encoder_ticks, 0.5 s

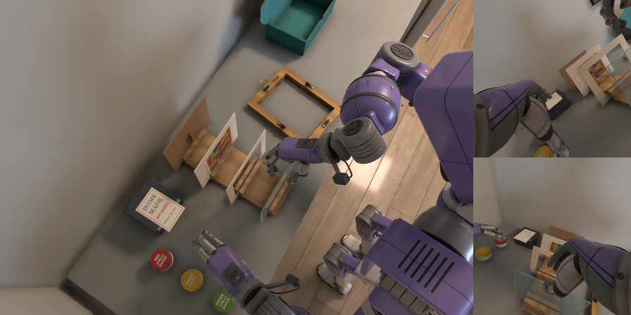R joints 119 4 -70 114 54 -93 95, 410 182 1030, -5 34 -94, 97 24 3, 30, tips 15 25 124, 24 69 125, 6 69 125, -10 40 66. L joints 14 35 55 137 62 -77 -2, 398 413 954, 42 0 -91, -91 0 -42, 96, tips 15 12 123, 21 -106 124, 4 -106 125, -13 -107 122. Torso joints 351. Base. Camera 309 422 1806, 26 -24 -94, -72 -70 -2
3396,2091,1253,3350,2668,986,3129,30,15,25,124,24,69,125,6,69,125,-10,40,66,2209,2450,2670,3605,2758,1169,2024,96,15,12,123,21,-106,124,4,-106,125,-13,-107,122,351,0,0,2048

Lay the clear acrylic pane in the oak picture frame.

3352,2086,1204,3362,2605,1003,3154,21,15,29,124,24,65,125,6,65,125,-10,40,66,2210,2450,2671,3605,2759,1169,2024,96,15,12,123,21,-106,124,4,-106,125,-13,-107,122,351,0,0,2048
